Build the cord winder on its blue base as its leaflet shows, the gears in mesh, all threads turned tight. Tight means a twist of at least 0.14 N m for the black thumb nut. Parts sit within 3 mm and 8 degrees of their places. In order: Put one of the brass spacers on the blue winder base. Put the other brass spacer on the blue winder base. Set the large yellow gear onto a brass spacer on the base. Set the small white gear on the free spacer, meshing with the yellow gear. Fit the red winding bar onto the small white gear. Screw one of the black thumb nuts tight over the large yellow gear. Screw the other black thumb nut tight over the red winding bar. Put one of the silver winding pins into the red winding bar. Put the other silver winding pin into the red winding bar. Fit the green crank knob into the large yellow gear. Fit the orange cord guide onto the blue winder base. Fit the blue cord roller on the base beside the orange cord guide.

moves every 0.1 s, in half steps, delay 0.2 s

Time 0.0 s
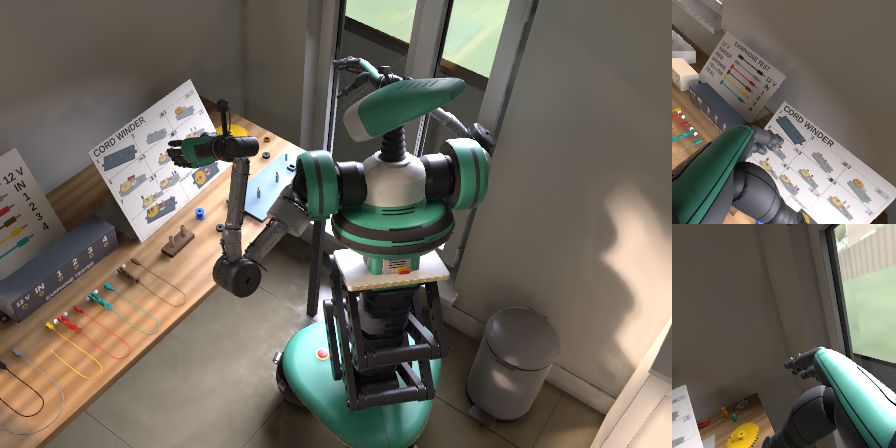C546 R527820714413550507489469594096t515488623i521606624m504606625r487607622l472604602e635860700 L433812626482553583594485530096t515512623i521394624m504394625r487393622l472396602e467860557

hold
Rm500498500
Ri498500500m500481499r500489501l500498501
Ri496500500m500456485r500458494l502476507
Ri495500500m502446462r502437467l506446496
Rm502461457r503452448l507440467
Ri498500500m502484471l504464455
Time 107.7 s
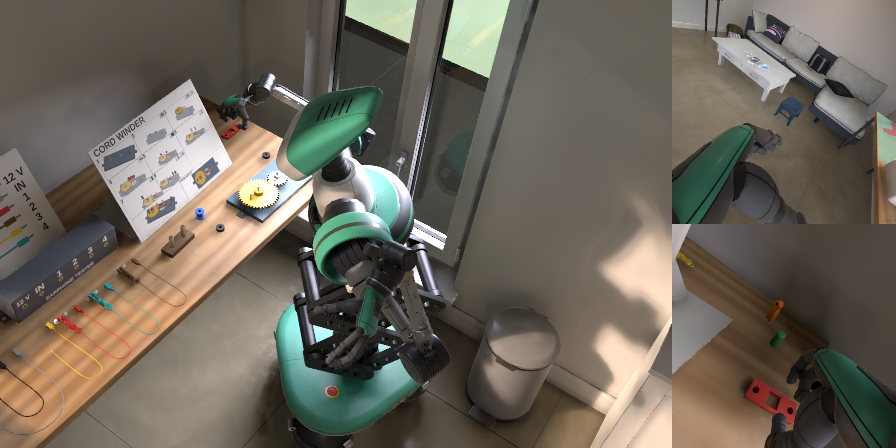C546 R444894741495599491415500553024t517520606i517574607m506543574r490540566l479539560e546877717 L521812480416553485473485595096t515512623i521394624m504394625r487393622l472396602e581863504

R499526498
R500520500
R501512502
hold
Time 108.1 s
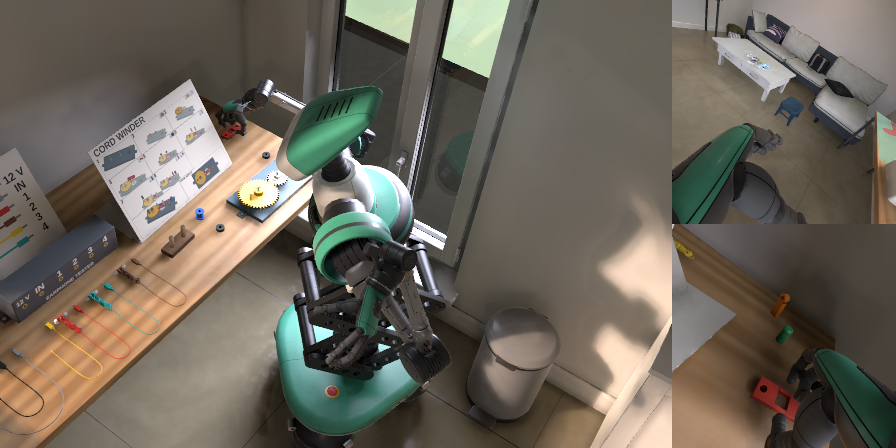C546 R443899741495599491415500553024t517520606i517574607m506543574r490540566l479539560e546878715 L521812480416553485473485595096t515512623i521394624m504394625r487393622l472396602e581863504

hold
hold
Rt500504500i500495500
hold
Ri500495500
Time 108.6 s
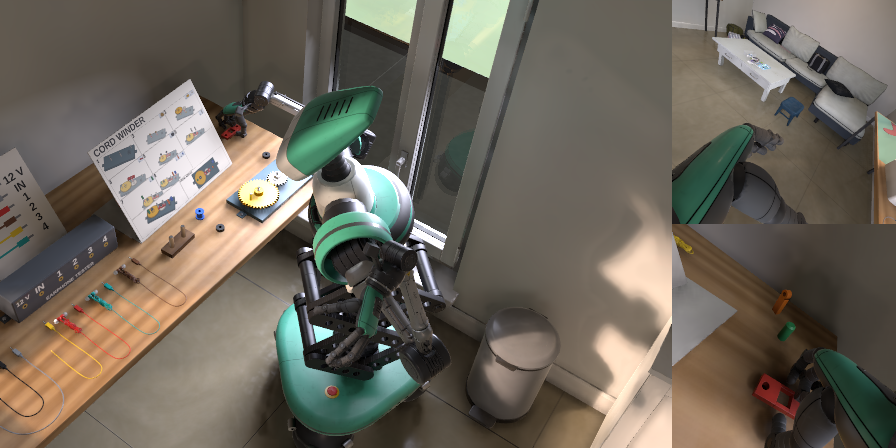C546 R443900741495600492415500553023t517520606i517573607m506543574r490540566l479539560e547878715 L521812480416553485473485595096t515512623i521394624m504394625r487393622l472396602e581863504

Rt500503500i500495500
Ri500495500
Rt501502500i501495500
Rt501500500i500499500
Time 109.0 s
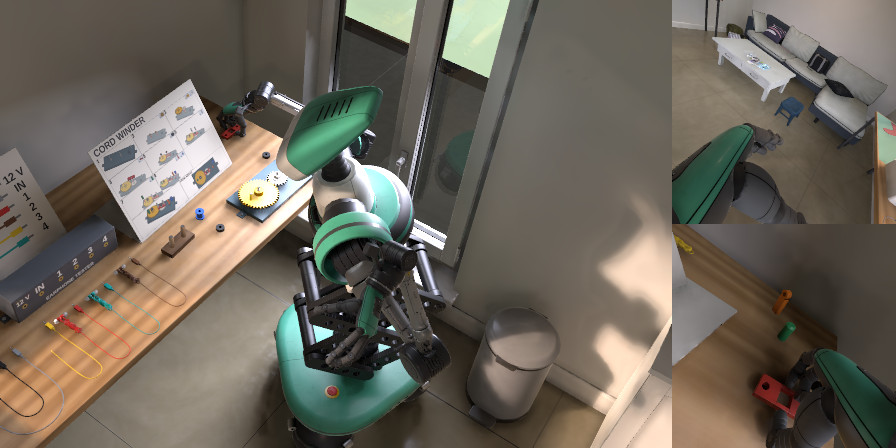C546 R443900741495600492415500553015t517525606i517566608m506543574r490540566l479539560e547878715 L521812480416553485473485595096t515512623i521394624m504394625r487393622l472396602e581863504

Rt500501499i500498499m500500499r500500499
Rt500504499i501496498m500500497r500500497l500500497
Rt500505498i501495497l501500497
Ri501495498m500500497r500500497
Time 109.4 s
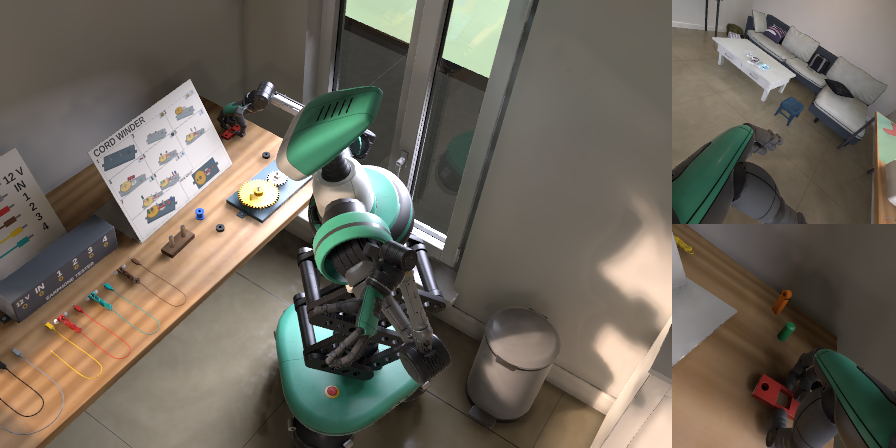C546 R443900741495600492415500553014t517525606i517565608m506543574r490540566l479539559e547878715 L521812480416553485473485595096t515512623i521394624m504394625r487393622l472396602e581863504

Rt500506498i501493498m500500497r500500497l501501498
Rm500500497r500500497l500500498
Rm500500497r500500497l500500498
Rm500500497r500500497l500500498
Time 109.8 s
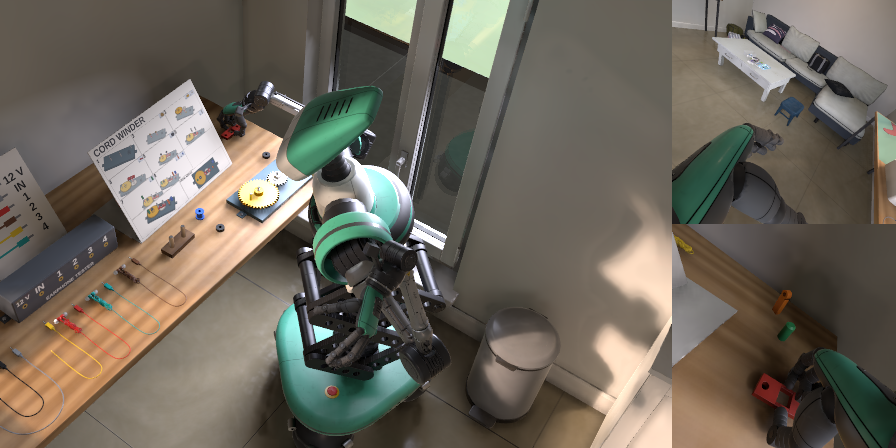C546 R443900741495600492415500553013t517527606i518566608m506543569r490540562l479540556e547878715 L521812480416553485473485595096t515512623i521394624m504394625r487393622l472396602e581863504

hold
Rm500500497r500501498l500501498
hold
R500494500
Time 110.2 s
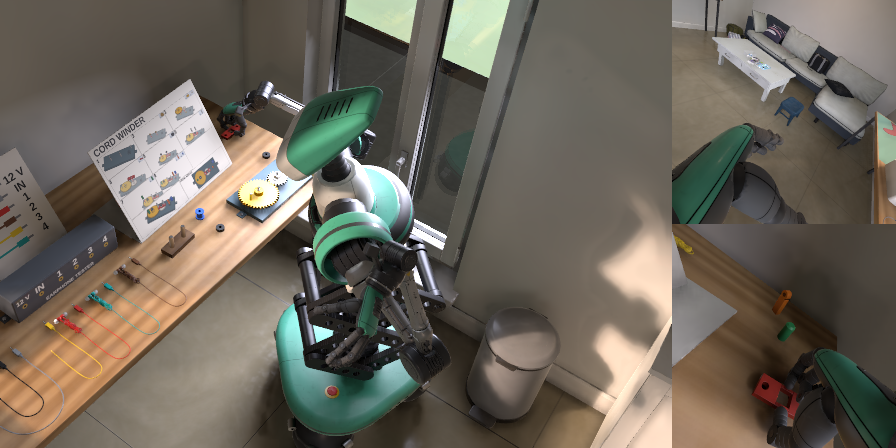C546 R443900741495600492415500553013t517527607i518566608m506543566r491540558l479540553e547878715 L521812480416553485473485595096t515512623i521394624m504394625r487393622l472396602e581863504

R500486500i501492497m500501498r499501499l500501499
R500480500
R500478500
R500472500m500501500r500501499
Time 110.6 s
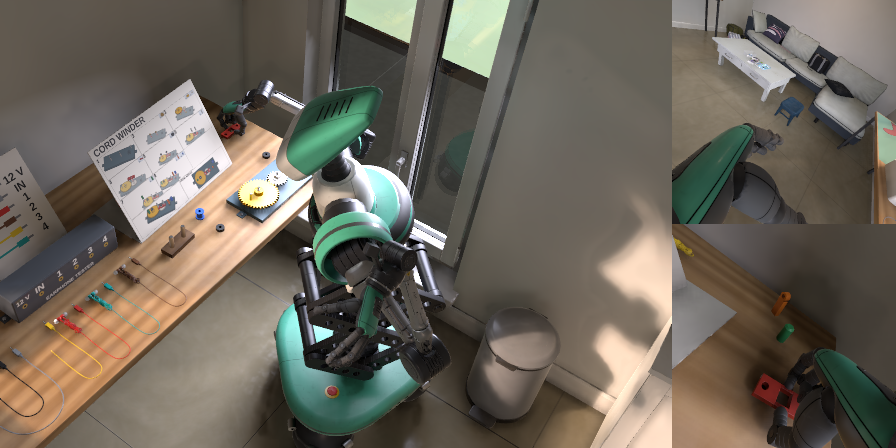C546 R443898741495599492415500553013t517527607i517565608m506544563r490542557l478541552e546877716 L520812480416553485473485595096t515512623i521394624m504394625r487393622l472396602e581863504

R500466500
R500468500
R499474498
R500484500
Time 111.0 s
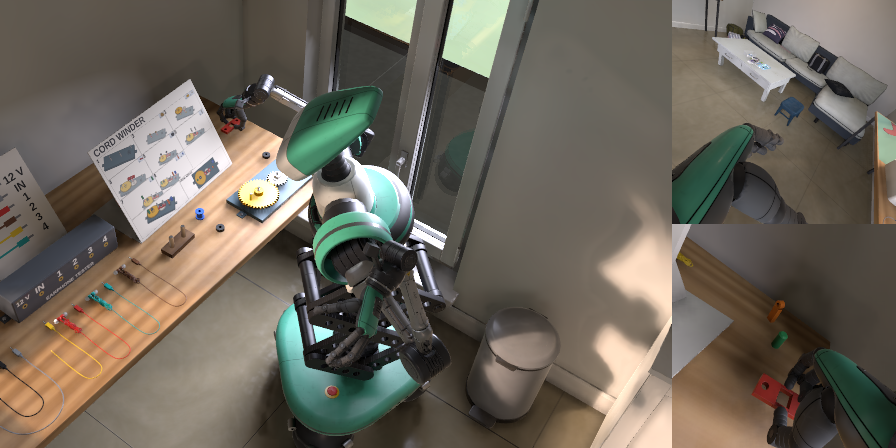C546 R443892741495600492415500553014t517527607i517565608m506545563r490542556l478541551e545876717 L520812480416553485473485595096t515512623i521394624m504394625r487393622l472396602e581863504

hold
hold
hold
R500496500 L502496499
R500488500498500501500e497496499 L502488499e503490501
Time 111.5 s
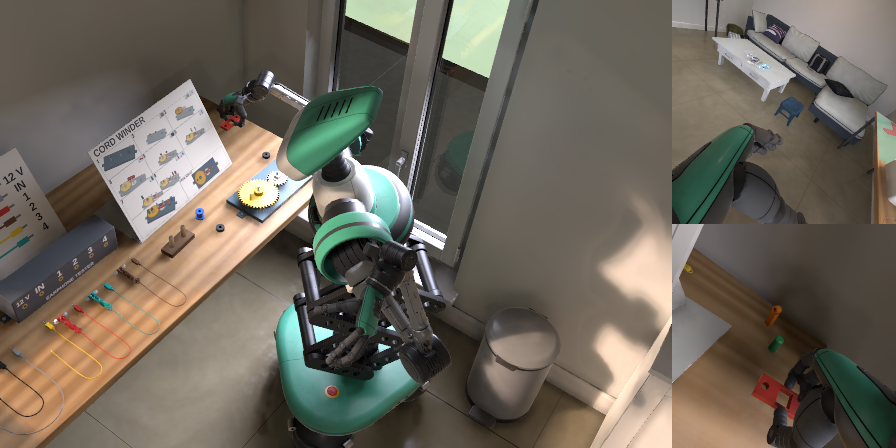C546 R443890741495600492415500553014t517527607i517565608m506545563r490542556l478541551e544876718 L521812480416553485473485595096t515512623i521394624m504394625r487393622l472396602e581863504

R500476500e495490497 L504478501e504480501
R500464500e495478497 L504466501499500503500e506468500
R502458499e495472497 L504458501e506460498
R500448500501500502500e495464497 L503446501e504448492
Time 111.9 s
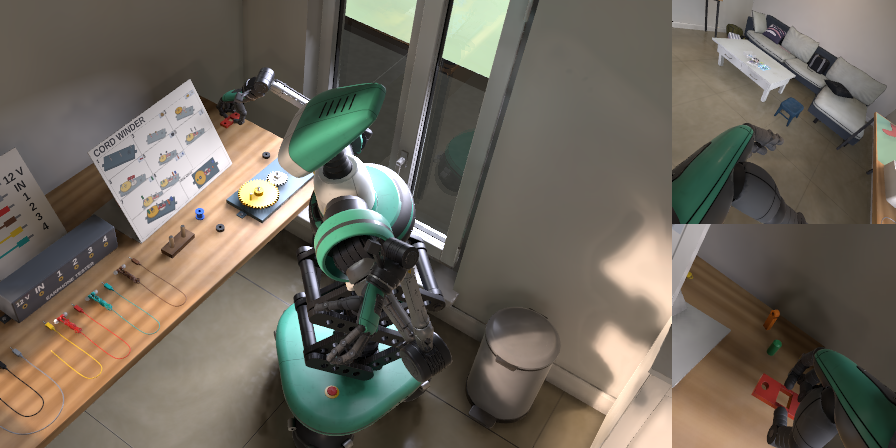C546 R443886741494599491415500553014t517527607i517565608m506545563r490542556l478541551e543874718 L521808480416552485473485595096t515512623i521394624m504394625r487393622l472396602e582859503

R500442500e494460500 L501440502e502438487
R501446502e494460502 L500446500e503444491
R500452500e496462501 L500454500e504452494
R500460500e497462499 L500460500e506458498
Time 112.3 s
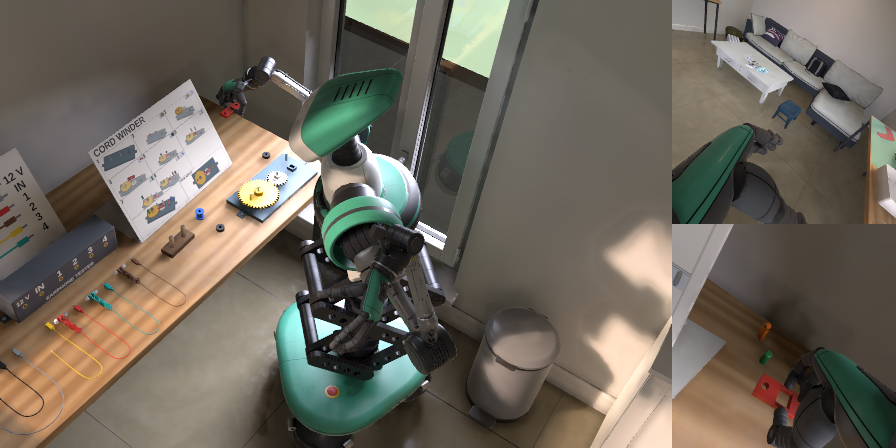C546 R443874741493599491415499553014t517527607i517565608m506545563r490542556l478541551e542866718 L522795480416552485473485595096t515512623i521394624m504394625r487393622l472396602e583848501

R499458498e497462499 L500458500e504456499
R500456500e497460499 L500456500e503454497
R500456500e500458500 L500456500e506454498
R500458500e498458501 L500456500e506454498
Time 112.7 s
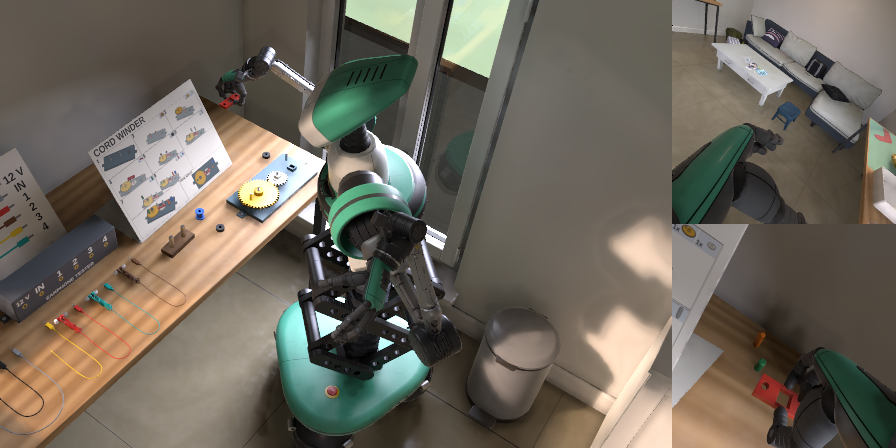C546 R443866741493599491415499553014t517527607i517565608m506545563r490542556l478541551e541859718 L522788481416552485473485595096t515512623i521394624m504394625r487393622l472396602e583839501

R500458500e497460499 L500458500e506456498
R500456500e496462499 L498456501e503454497
R500458500e497462499 L498458501e504456499
R500458500e497460499 L498458501e503454497
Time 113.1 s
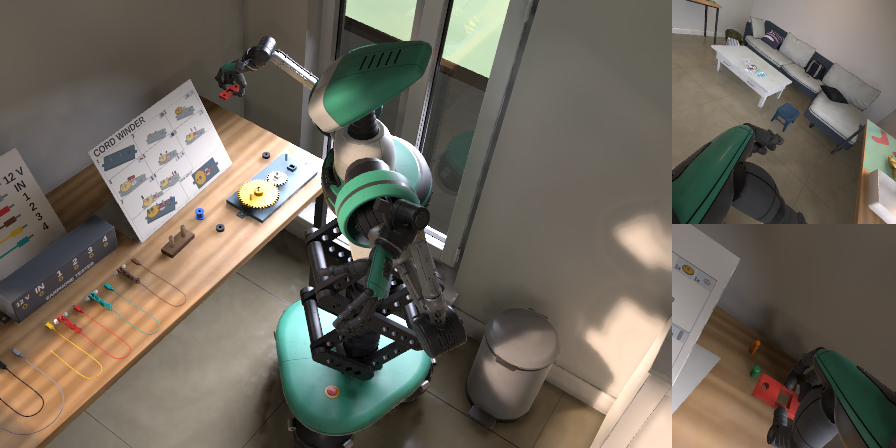C546 R443856741493599491415499553014t517527607i517565608m506545563r490542556l478541551e541850718 L521778480416552484473485595096t515512623i521394624m504394625r487393622l472396602e584830500

R500462500e497462497 L499460498e504458501
R499458498e495462497 L499456498e503454497
R499460498e495462497 L500458500e503454497
R500460500499502498500e495462497 L498460501e504456499
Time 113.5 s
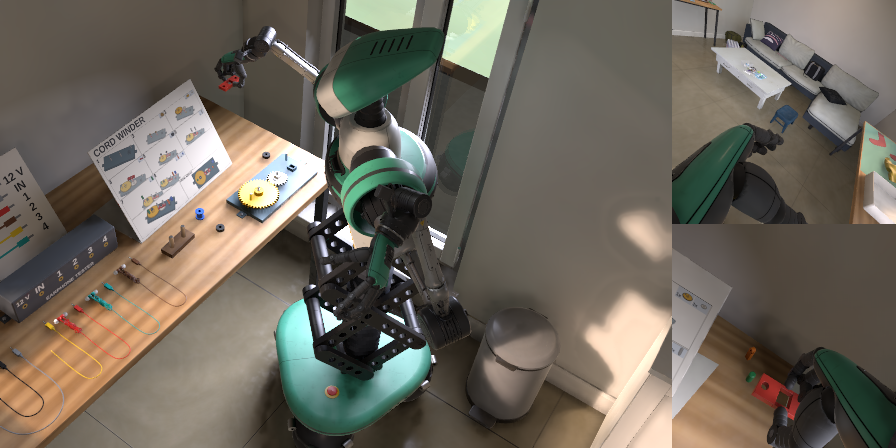C546 R443848741493599491415499553014t517527607i517565608m506545563r490542556l478541551e540843717 L521769480416552484473485595096t515512623i521394624m504394625r487393622l472396602e585821500

R500460500e495462497 L498460501e504456499
R500460500e496462495 L497460499502500499500e504456499
R500462500e497462492 L497460499e504456499
R500466500t499505498r500501499e499464490 L497464499e506460504
